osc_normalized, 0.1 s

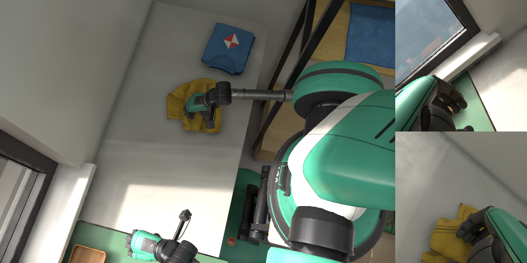R 351 -246 72, -15 1 -99, 99 -3 -15, 36, tips 15 21 124, 21 72 125, 4 73 126, -12 73 122, -27 74 110. L 405 215 161, 13 0 -99, -99 1 -13, 28, tips 15 -25 124, 21 -68 126, 4 -68 125, -12 -69 122, -27 -70 110. Base. Camera 247 195 1199, 8 -32 -94, -97 -24 0

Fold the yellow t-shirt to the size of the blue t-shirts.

[-0.001, 0.029, -0.028, 0.008, -0.029, 0.047, 0.25, 0.000, 0.000, 0.000, 0.000, 0.000, 0.000, 0.000, 0.000, 0.000, 0.000, 0.000, 0.000, 0.000, 0.000, 0.000, 0.000, 0.000, 0.000, 0.000, 0.000, 0.000, 0.42, 0.000, 0.000, 0.000, 0.000, 0.000, 0.000, 0.000, 0.000, 0.000, 0.000, 0.000, 0.000, 0.000, 0.000, 0.000, 0.000, 0.000, 0.000]
